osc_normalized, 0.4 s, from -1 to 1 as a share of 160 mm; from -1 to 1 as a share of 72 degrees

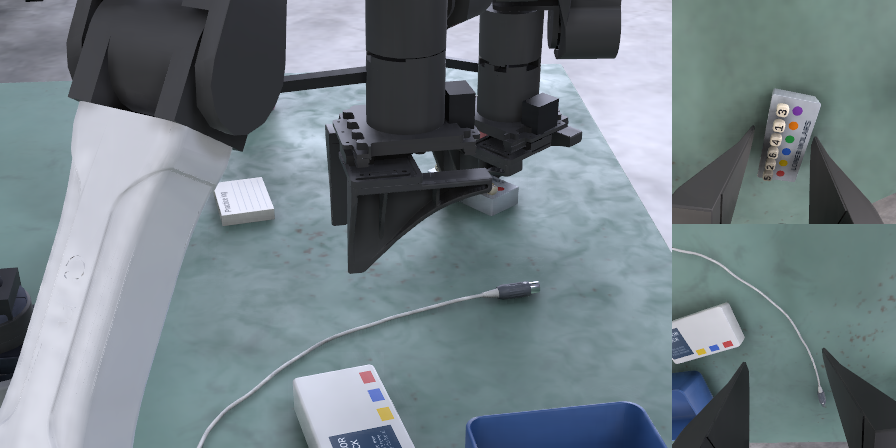R 268 34 961, -1 -2 -100, -5 100 -2, 75. L 418 275 878, 1 2 -100, 82 57 2, 58. Camera 195 -675 1359, 8 87 -48, 99 -11 -3

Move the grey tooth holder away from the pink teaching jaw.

[0.000, 0.000, 0.000, 0.000, 0.000, 0.000, -1.00, -0.001, 0.001, -0.009, 0.000, 0.000, 0.000, 0.21]
